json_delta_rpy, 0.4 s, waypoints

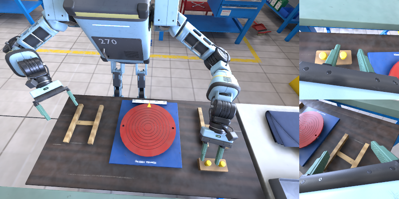R 495 -188 151, 56 51 -65, 67 -74 0, 110. L 646 454 96, 75 -14 -65, -21 -98 -3, 46. Base. Camera 773 209 670, -57 -2 -82, -6 100 2

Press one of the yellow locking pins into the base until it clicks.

{"right": {"position": {"x": 2.9, "y": -8.5, "z": 1.3}, "rotation": {"roll": 0.0, "pitch": -0.1, "yaw": -0.1}}, "left": {"position": {"x": 3.6, "y": 8.2, "z": -0.7}, "rotation": {"roll": -1.3, "pitch": -0.4, "yaw": 5.0}}, "base": {"forward": -0.5, "left": 0.1, "turn_left": 0.0}}
